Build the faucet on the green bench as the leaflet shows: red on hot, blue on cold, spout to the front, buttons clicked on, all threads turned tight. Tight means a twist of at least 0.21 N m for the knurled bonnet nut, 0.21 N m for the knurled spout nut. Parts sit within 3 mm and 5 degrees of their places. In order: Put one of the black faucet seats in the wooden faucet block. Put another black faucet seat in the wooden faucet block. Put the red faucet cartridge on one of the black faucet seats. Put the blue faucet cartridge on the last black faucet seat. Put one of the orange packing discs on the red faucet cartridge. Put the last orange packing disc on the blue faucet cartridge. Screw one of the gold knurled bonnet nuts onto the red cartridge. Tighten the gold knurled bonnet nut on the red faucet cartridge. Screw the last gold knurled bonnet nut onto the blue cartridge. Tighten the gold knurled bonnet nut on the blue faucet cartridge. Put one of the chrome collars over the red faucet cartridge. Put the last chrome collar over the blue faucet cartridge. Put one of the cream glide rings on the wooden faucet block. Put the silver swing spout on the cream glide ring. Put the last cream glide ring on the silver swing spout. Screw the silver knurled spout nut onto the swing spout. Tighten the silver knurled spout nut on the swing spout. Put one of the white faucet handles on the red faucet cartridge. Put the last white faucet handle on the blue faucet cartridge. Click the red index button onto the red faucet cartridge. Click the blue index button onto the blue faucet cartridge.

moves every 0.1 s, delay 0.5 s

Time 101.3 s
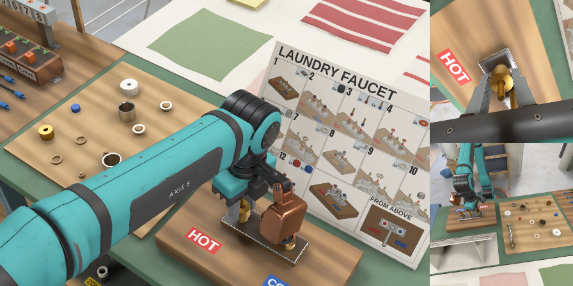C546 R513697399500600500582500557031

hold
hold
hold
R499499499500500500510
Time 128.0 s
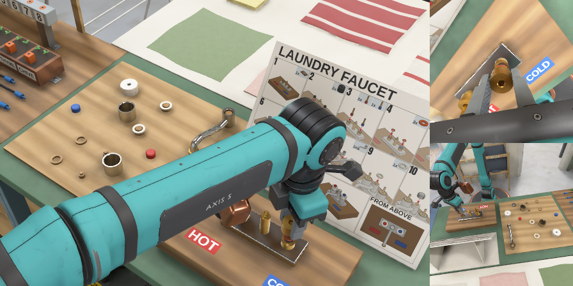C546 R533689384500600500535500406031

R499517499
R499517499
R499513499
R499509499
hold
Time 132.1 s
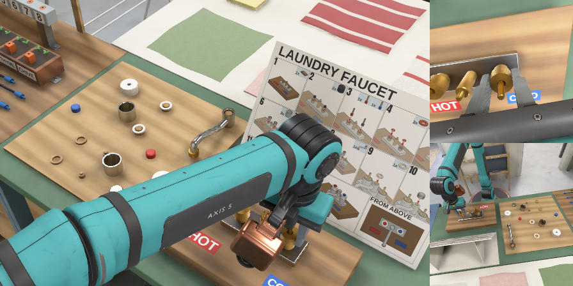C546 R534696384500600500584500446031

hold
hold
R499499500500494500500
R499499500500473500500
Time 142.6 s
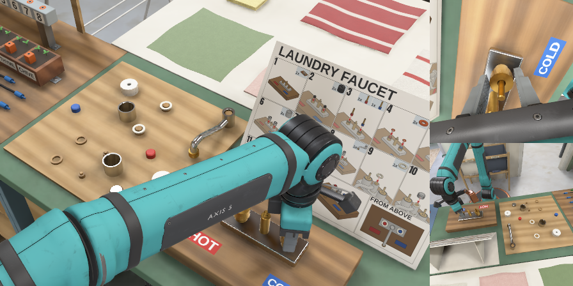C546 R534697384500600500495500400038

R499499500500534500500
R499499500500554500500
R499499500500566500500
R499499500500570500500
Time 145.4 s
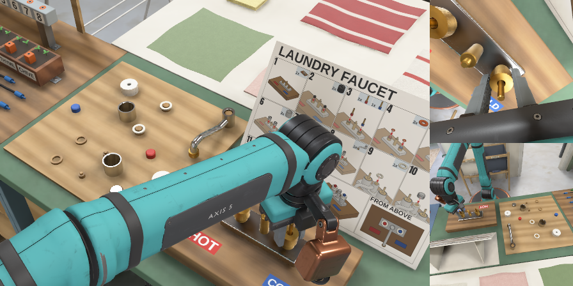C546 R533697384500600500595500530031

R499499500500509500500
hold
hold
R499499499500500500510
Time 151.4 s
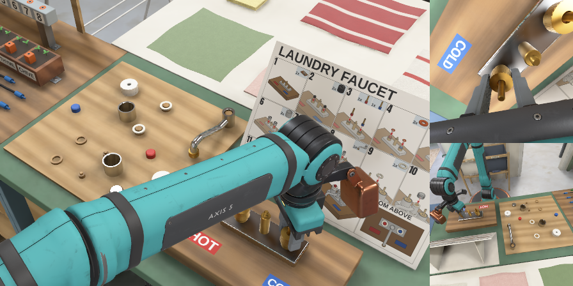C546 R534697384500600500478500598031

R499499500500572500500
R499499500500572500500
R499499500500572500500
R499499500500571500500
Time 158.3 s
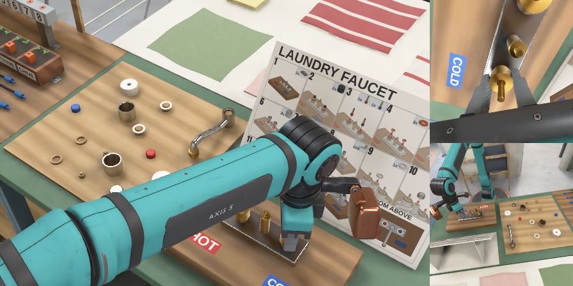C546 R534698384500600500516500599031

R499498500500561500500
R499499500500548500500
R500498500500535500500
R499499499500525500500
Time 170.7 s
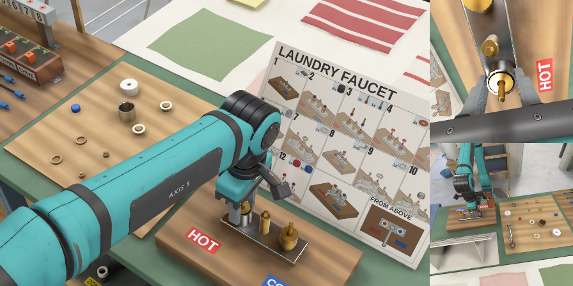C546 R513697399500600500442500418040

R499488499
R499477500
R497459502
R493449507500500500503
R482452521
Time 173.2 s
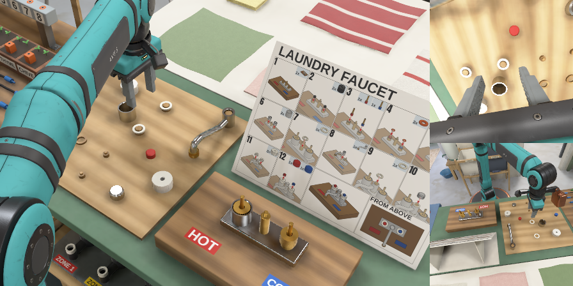C546 R458685468500600499442499418053

hold
hold
hold
hold
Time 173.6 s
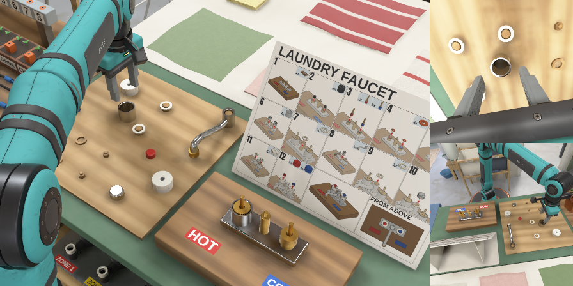C546 R448695481500600499442499418053

hold
hold
R502498499
hold
hold
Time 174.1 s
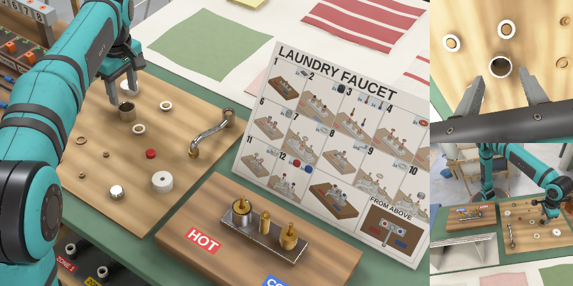C546 R447698482500600500442500418053

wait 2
R500506498
R500514498
R500524498
R501528499
R501526499
R501520499
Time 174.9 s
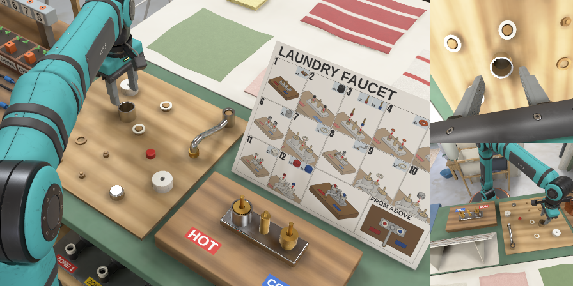C546 R447698482500600500442500418053

R500513499
R500507499
hold
hold
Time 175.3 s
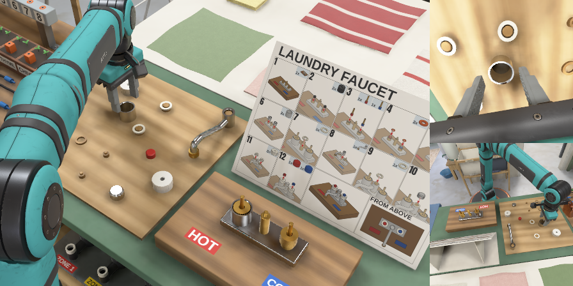C546 R447704482500600500442500418053

hold
R501499498500500500476
hold
hold
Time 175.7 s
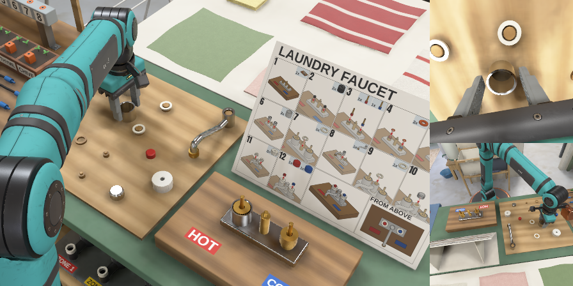C546 R447710482500600500442500418053

R500498499
hold
hold
hold
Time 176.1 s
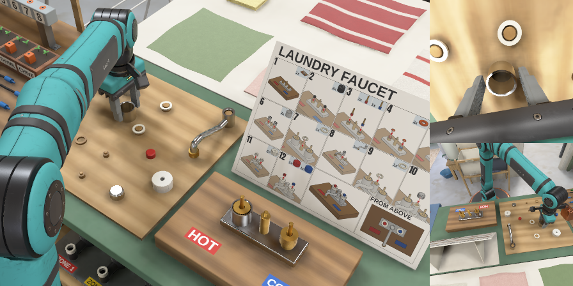C546 R447711482500600500442500418041

R500489499
R501478499
R501461498
R503448496
R507440491
R514438483
R524444472
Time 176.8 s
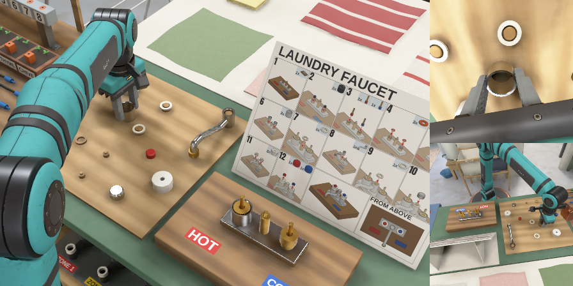C546 R447710482500600499442500418040

R532452462
R540465455
R543475450
R546485447
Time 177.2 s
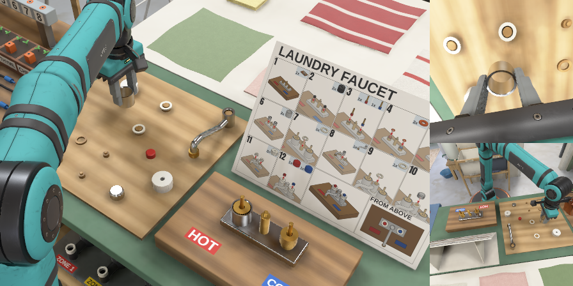C546 R448696481500600500442500418040

R547490446
R547493445
R547494445
R547494445
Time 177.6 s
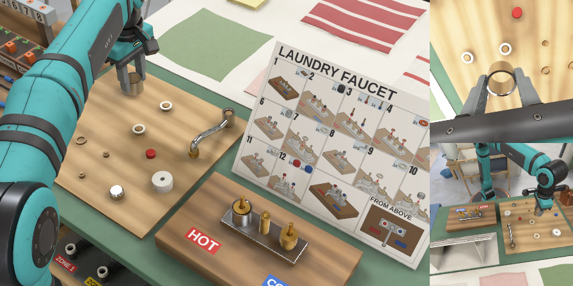C546 R457680471500600500442500418040

R547494446
R547494446
R547494446
R547494445
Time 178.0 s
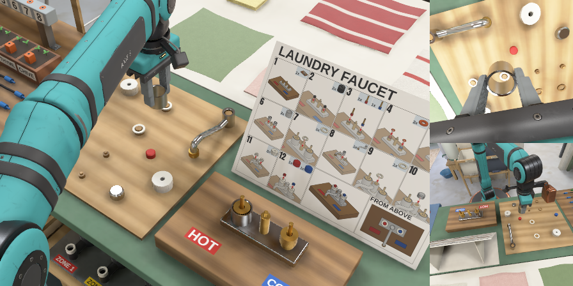C546 R472676454500600500442500418040

R547494445
R547494446
R547494446
R547494446
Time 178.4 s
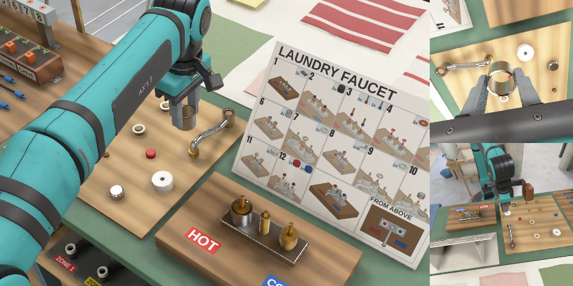C546 R487674437499600500442500418040

R547495446
R547495446
R547496446
R544500449
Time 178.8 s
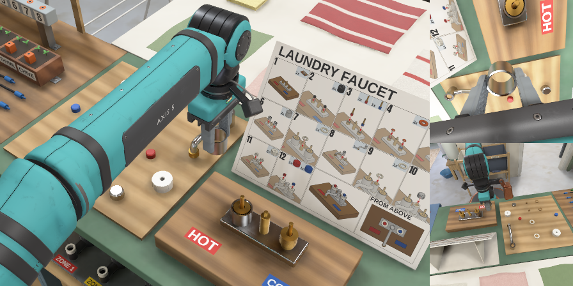C546 R503673419499600500442500418040

R540505454
R530510466
R519512477
R509510489
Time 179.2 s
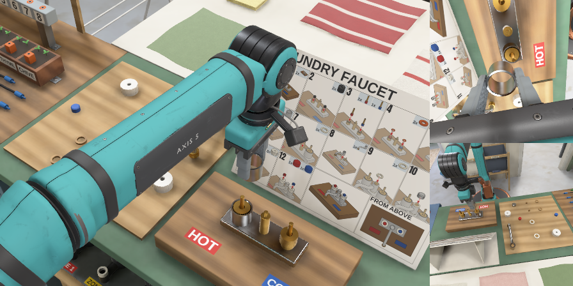C546 R518671402499600500442500418040

R504505495
hold
hold
hold
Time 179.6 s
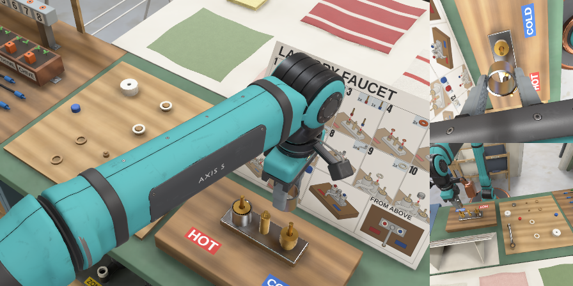C546 R531672387499600500442500418040

hold
hold
R498499500
R497499500
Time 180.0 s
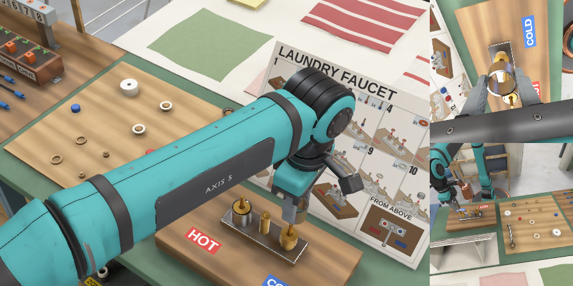C546 R534675384500600500442500418040

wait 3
R499508499
R498518499
R498528499
R498533500
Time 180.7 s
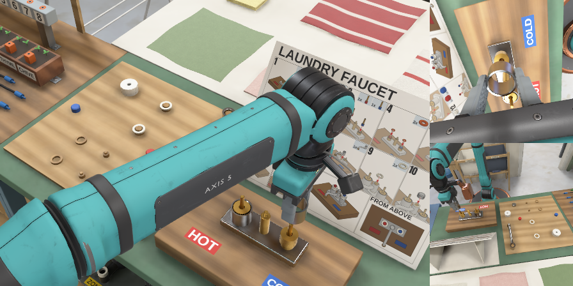C546 R534675384500600500442500418040

R499535500
R499535500
R499534499
R499530499
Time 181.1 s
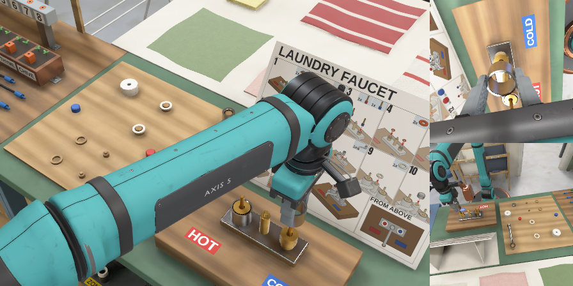C546 R533678384500600499442499418040

R499523499
R499514499
hold
R499501499501500500510
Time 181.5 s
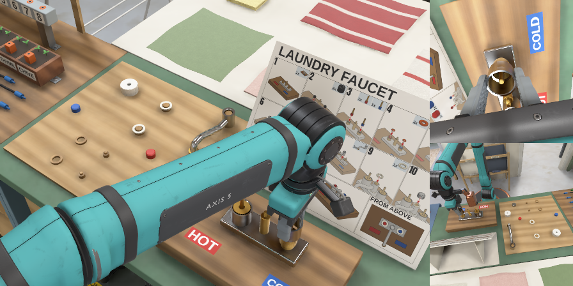C546 R533690384500600499442499418040

hold
hold
hold
hold
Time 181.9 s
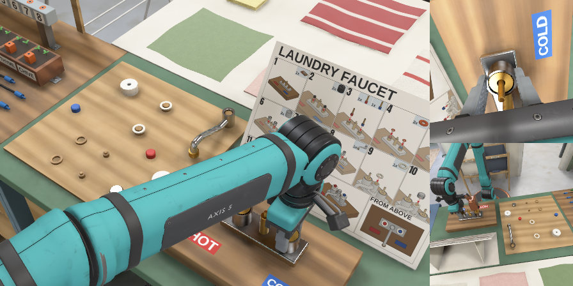C546 R533698384500600499442499418040

hold
R499489500
R499478500
R497460502
R493450506500500500491
R481452519
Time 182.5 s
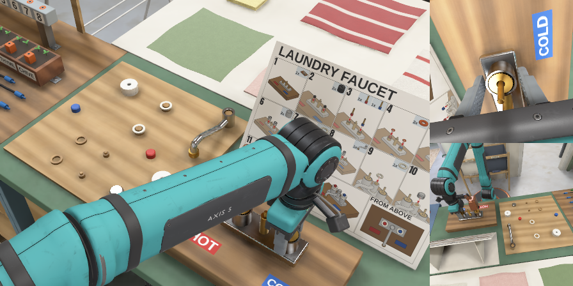C546 R533698384500600500442500418050

R468462533
R458477544
R452489550
R450499552
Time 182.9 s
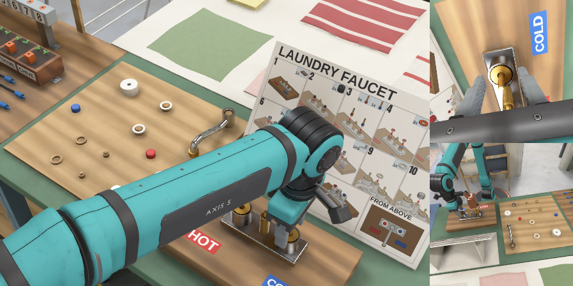C546 R533690384500600500442500418050

R449503553
R449505554
R449505554
R449505554
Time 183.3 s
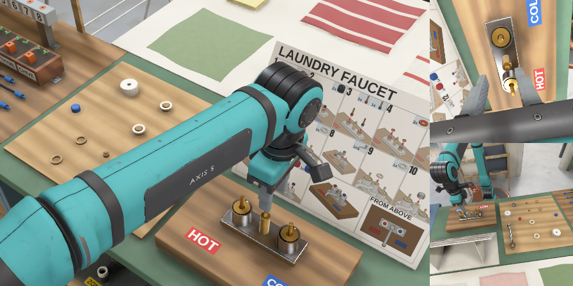C546 R523679395500600500442500418041

R449505553
R449506553
R450506553
R450506553
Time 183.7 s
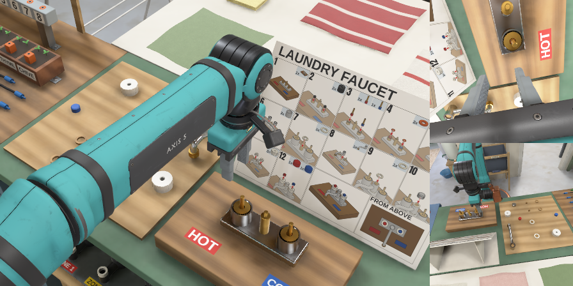C546 R507680412500600500442500418041

R450506554
R449506554
R449507553
R450511552
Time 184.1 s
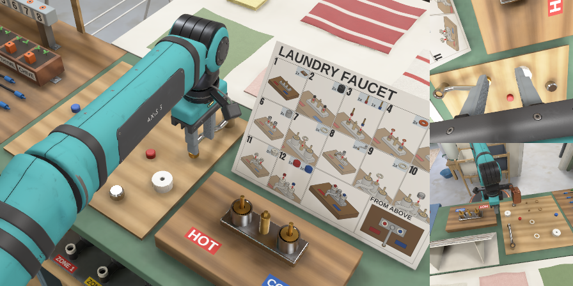C546 R491681430500600500442500418041

R452516551
R457524546
R464530538
R476531525
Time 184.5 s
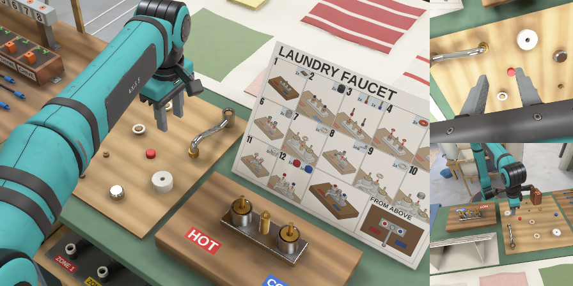C546 R475683447500600500442500418041

R486527514
R494517505
hold
R500502499
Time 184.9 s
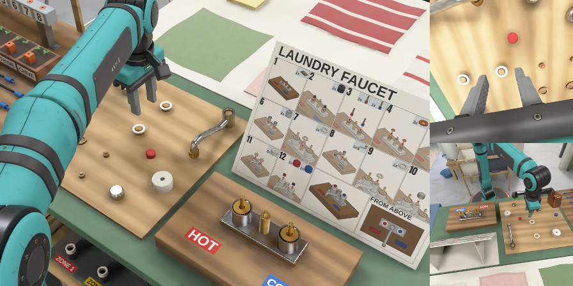C546 R460689464500600500442500418041

hold
hold
hold
hold
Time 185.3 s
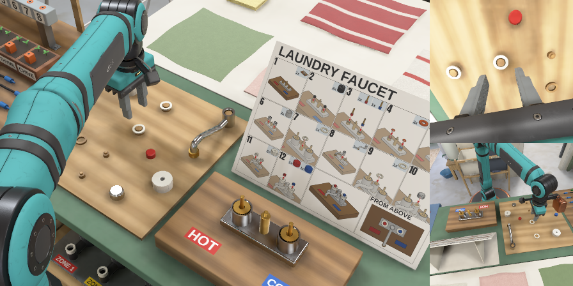C546 R455698469500600500442500418041

hold
R502498498
hold
hold
R501499499
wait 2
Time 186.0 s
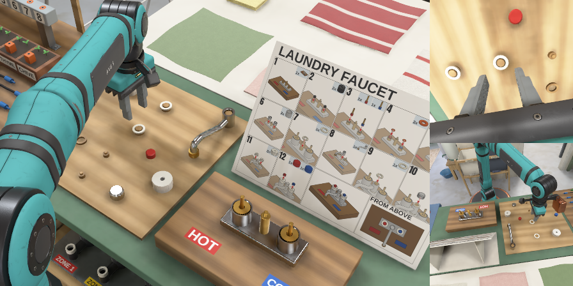C546 R455698469500600500442500418041

R500506499
R500515499
R500526499
R501532499
R501530498
R500524498
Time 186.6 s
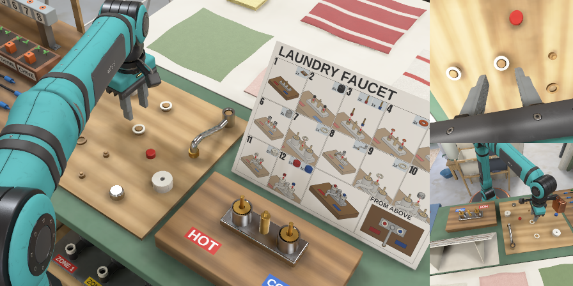C546 R455698469500600500442500418041

R500515498
R500508499
hold
hold
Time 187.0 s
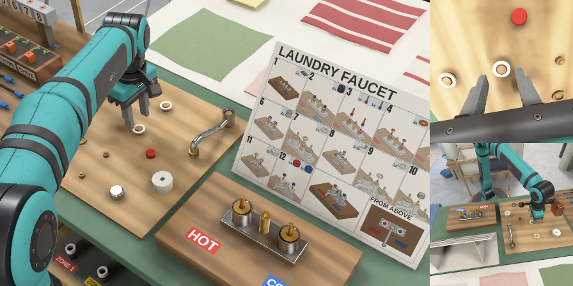C546 R455707469500600500442500418041

R500499499500500500477
hold
hold
hold
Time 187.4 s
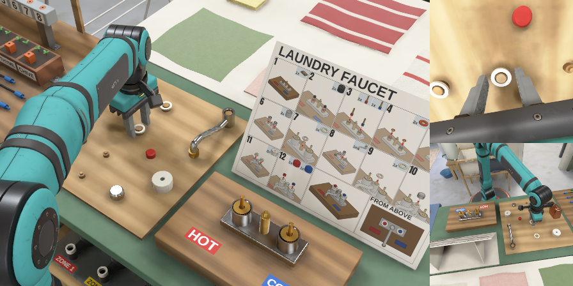C546 R455712469500600500442500418041

hold
hold
R501489499
R501477498
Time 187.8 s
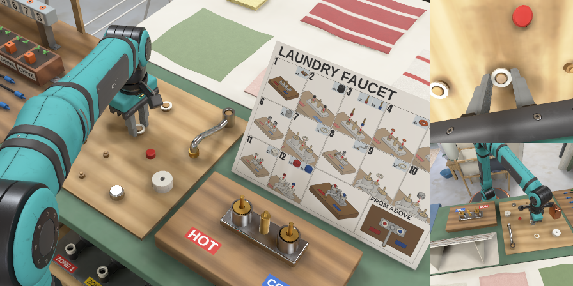C546 R455712469500600500442500418029

R502459498
R503446495
R510438488
R518438478
R529447466
R537458456
R544471449
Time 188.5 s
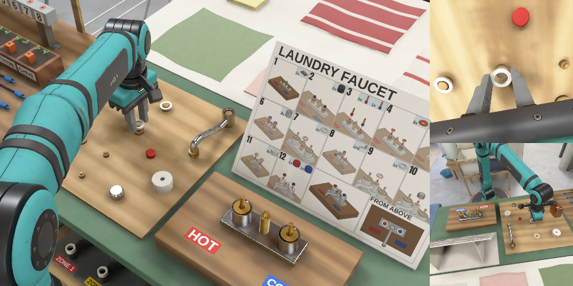C546 R455707469500600500442500418029

R547480445
R548487444
R549490444
R549492443
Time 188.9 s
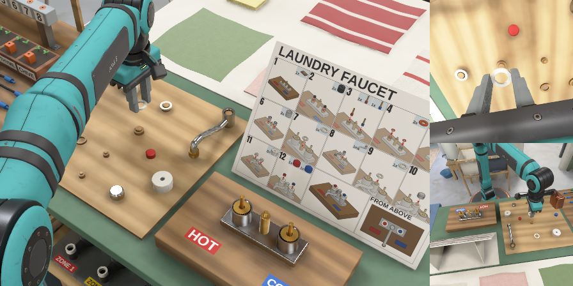C546 R460688463500600500442500418029

R549493443
R549493443
R549493443
R549493443
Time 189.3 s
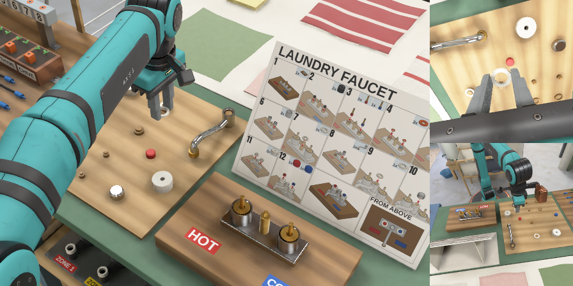C546 R475680447499600501442500418029

R549493443
R549494443
R548495444
R546498446
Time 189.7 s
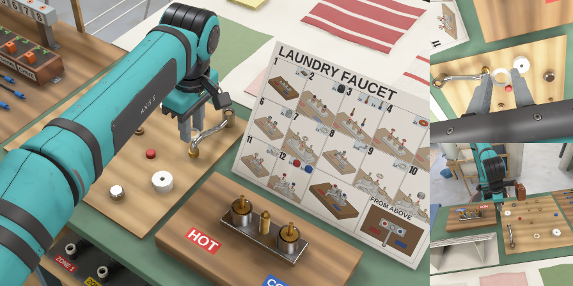C546 R491677429499600501442500418029

R542503451
R532508462
R521512475
R510510487
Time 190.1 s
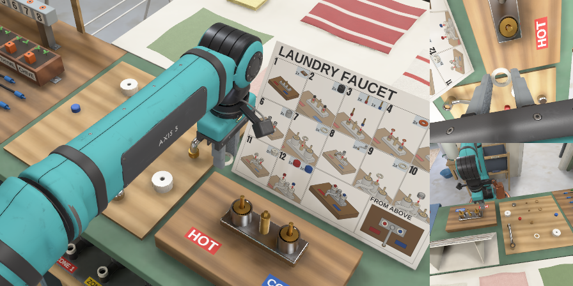C546 R507675410499600501442500418029

hold
hold
hold
hold
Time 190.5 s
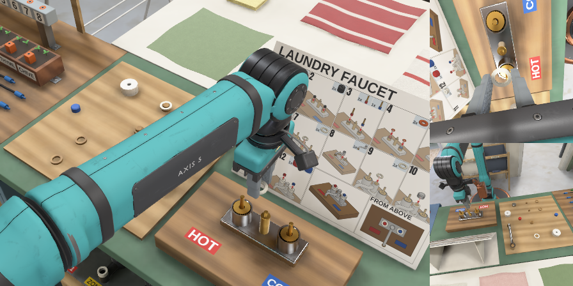C546 R521676394499600501442500418029

hold
hold
R499500500
R498500500
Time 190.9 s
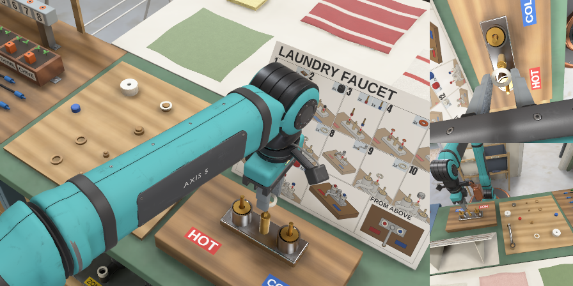C546 R523678391500600500442500418029

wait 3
R499504499
R499511499
R499519499
R499524499
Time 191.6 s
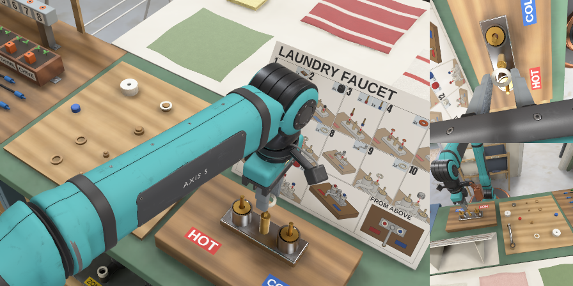C546 R523679391500600500442500418029

R499522499
R499518499
R499511499
R499507499
R499503500
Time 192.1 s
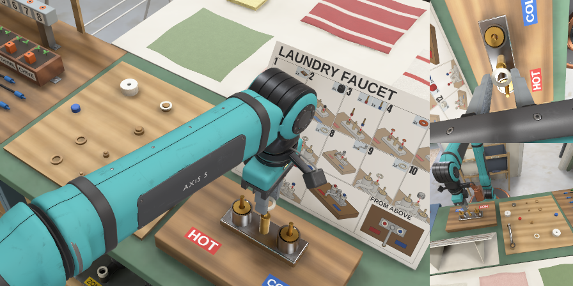C546 R523682391500600500442500418029

R499502500
hold
R499501499
hold
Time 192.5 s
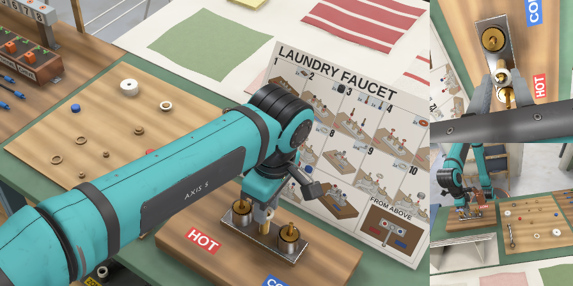C546 R523688391500600500442500418029

hold
R499510499
R499518499
R499527499
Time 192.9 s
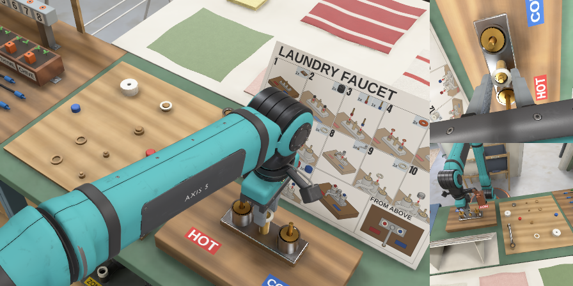C546 R523690391500600500442500418029

R499529499
R499523500
R499515499
R499507500
R499502499500500500510
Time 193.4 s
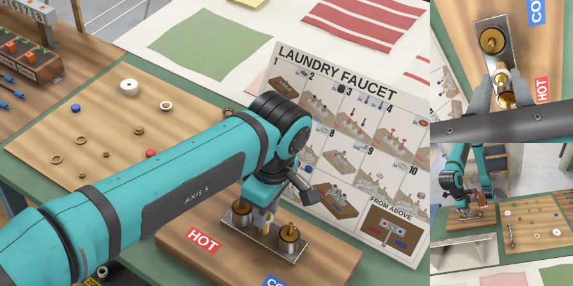C546 R523692391500600500442500418029

R499500499500500500509
hold
hold
hold
